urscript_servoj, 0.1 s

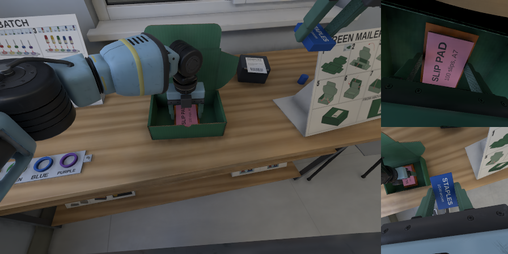R joints 155 50 -87 109 99 -98 58, 509 -244 1088, 38 0 -93, 1 -100 1, 39. L joints 123 1 -100 59 95 -81 58, 600 -13 789, 0 0 -100, 0 -100 0, 86. Torso joints 311. Base. Camera 219 -5 1205, 62 -4 -79, -6 -100 0
servoj([2.7050, 0.8796, -1.5206, 1.8967, 1.7285, -1.7064, 1.0184]) # right
rq_move(165) # right
servoj([2.1522, 0.0181, -1.7449, 1.0337, 1.6633, -1.4212, 1.0125]) # left
rq_move(57) # left
set_torso([0.311])
set_base([0.000, 0.000, 0.0000])

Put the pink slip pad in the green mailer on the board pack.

rq_move(192) # right
servoj([2.1518, 0.0192, -1.7443, 1.0349, 1.6632, -1.4195, 1.0127]) # left
rq_move(50) # left
set_base([0.000, 0.000, -0.0001])
